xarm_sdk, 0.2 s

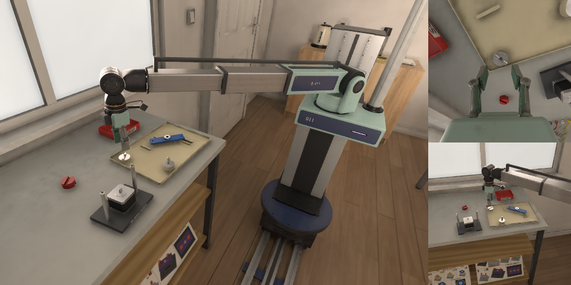R 733 -618 81, 0 0 -100, 35 94 0, 48. Camera 1248 -20 604, -75 -35 -56, -47 88 7
arm.set_servo_cartesian([732.7, -617.8, 81.4, -179.9, 0.1, 159.7])
arm.set_gripper_position(424)

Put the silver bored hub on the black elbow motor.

arm.set_servo_cartesian([732.0, -616.6, 51.4, -179.9, 0.0, 159.7])
arm.set_gripper_position(419)
